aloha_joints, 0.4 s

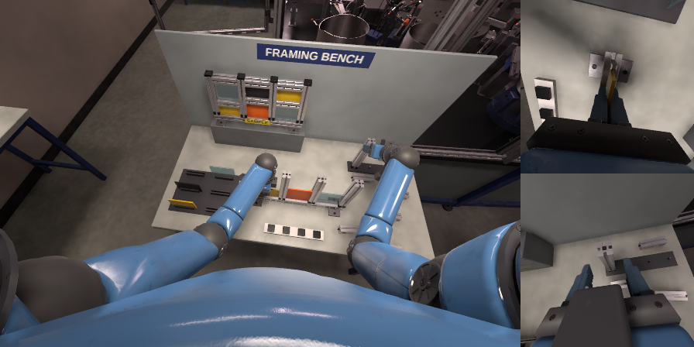R joints 31 15 91 17 -64 -24, 614 -468 212, 70 -11 -71, -15 -99 0, 58. L joints -30 21 66 0 -88 -69, 496 -24 65, 0 1 -100, 99 -15 -1, 8. Torso joints 845. Base. Camera 96 -1 909, 50 0 -86, -1 -100 0
[-0.524, 0.372, 1.153, -0.002, -1.532, -1.202, 0.09, 0.543, 0.253, 1.585, 0.305, -1.116, -0.426, 0.62, 0.845, 0.000, 0.000, 0.000]

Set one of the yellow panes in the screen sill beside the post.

[-0.525, 0.370, 1.158, -0.003, -1.533, -1.201, 0.28, 0.509, 0.352, 1.314, 0.318, -0.933, -0.454, 0.62, 0.845, 0.000, 0.000, 0.000]
